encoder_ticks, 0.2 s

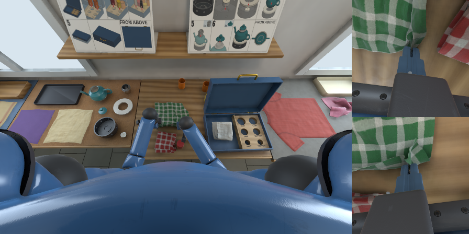R joints -30 -5 103 -9 -83 25, 432 -53 36, 31 0 -95, 8 -100 3, 2. L joints -13 -3 101 -2 -91 -77, 444 137 33, 14 0 -99, -99 -1 -14, 2. Torso joints 742. Base. Head 0 63. Camera 93 0 847, 45 0 -89, 0 -100 0
1707,1994,3217,1945,1109,2332,2,1897,2019,3201,2028,1017,1177,2,742,0,0,2048,2049,2764

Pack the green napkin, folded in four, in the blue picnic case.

1696,2000,3210,1940,1107,2343,4,1909,2016,3204,2029,1016,1165,0,742,0,0,2048,2049,2764
